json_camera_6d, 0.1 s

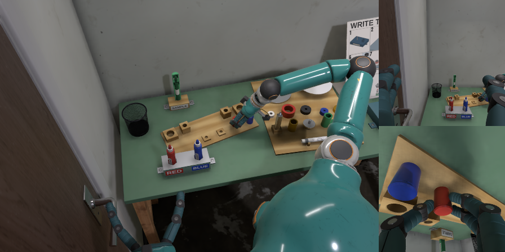R 192 -26 1345, -39 44 81, -46 67 -58, 21, tips 0 -19 145, 12 19 147, -12 19 146. L -91 167 702, -19 -81 55, 98 -16 10, 126, tips 0 75 145, 12 -74 147, -12 -74 147. Base. Camera 1068, -6 -64 -77
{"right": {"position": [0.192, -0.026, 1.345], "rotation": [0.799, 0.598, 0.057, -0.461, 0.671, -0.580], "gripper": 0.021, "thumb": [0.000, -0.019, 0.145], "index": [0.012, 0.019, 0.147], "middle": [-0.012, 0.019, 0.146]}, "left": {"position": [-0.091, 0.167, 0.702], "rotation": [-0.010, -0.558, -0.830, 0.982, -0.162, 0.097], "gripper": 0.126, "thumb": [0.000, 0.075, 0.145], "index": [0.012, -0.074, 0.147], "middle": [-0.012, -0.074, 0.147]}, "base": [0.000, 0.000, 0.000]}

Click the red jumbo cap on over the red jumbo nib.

{"right": {"position": [0.191, -0.028, 1.342], "rotation": [0.799, 0.598, 0.057, -0.461, 0.671, -0.580], "gripper": 0.006, "thumb": [0.000, -0.010, 0.143], "index": [0.012, 0.012, 0.145], "middle": [-0.012, 0.013, 0.145]}, "left": {"position": [-0.092, 0.167, 0.702], "rotation": [-0.010, -0.558, -0.830, 0.982, -0.162, 0.097], "gripper": 0.126, "thumb": [0.000, 0.075, 0.145], "index": [0.012, -0.074, 0.147], "middle": [-0.012, -0.074, 0.147]}, "base": [0.000, 0.000, 0.000]}
